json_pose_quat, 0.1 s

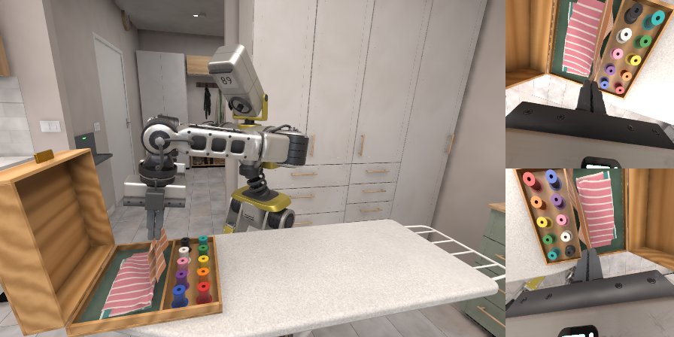R 506 90 1046, 21 7 -98, 83 -54 14, 2. L 585 209 1046, 7 -14 -99, -82 55 -13, 2. Base. Camera 789 643 1310, -74 -62 -26, -64 77 2
{"right": {"position": [0.506, 0.090, 1.046], "rotation": [0.021, 0.872, 0.477, 0.107], "gripper": 0.002}, "left": {"position": [0.585, 0.209, 1.046], "rotation": [0.000, 0.468, -0.880, 0.077], "gripper": 0.002}, "base": [0.000, 0.000, 0.000]}

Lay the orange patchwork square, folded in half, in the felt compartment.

{"right": {"rotation": [0.024, 0.872, 0.477, 0.108], "gripper": 0.000}, "left": {"position": [0.585, 0.208, 1.046], "rotation": [-0.001, 0.468, -0.880, 0.079], "gripper": 0.000}}
